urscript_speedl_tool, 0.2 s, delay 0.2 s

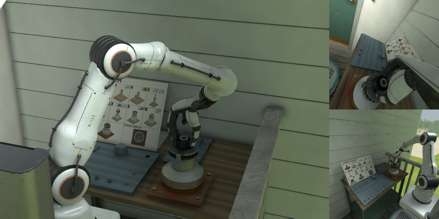R 75 751 1383, -1 100 0, -72 -1 70, 50, tips 21 30 177, 34 101 179, 9 101 178, -14 57 89, -30 56 79. Base. Camera 952, 0 42 91, 100 -1 0

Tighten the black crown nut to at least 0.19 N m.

speedl(in_tool([0.000, 0.000, 0.000, -0.02, -0.02, 1.61]), a=5)
rq_move(189)
set_thumb([0.000, 0.000, 0.000])
set_index([0.000, 0.000, 0.000])
set_middle([0.000, 0.000, 0.000])
set_ring([0.000, 0.001, -0.007])
set_little([-0.002, 0.002, -0.005])
set_base([0.000, 0.000, 0.00])
